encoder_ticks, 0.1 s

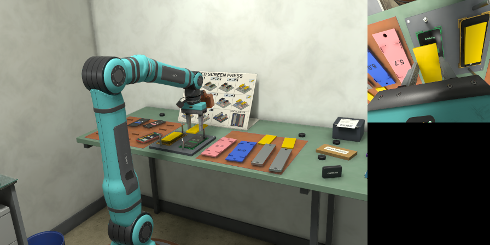R joints 19 -7 116 -1 71 0, 537 -169 92, 0 -1 -100, 33 94 -1, 51. Base. Camera -1101 -532 683, 92 23 -32, 22 -97 -7
2268,1967,3370,2042,2853,2051,51,0,0,2048

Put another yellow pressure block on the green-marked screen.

2251,1966,3415,2046,2811,2066,47,0,0,2048
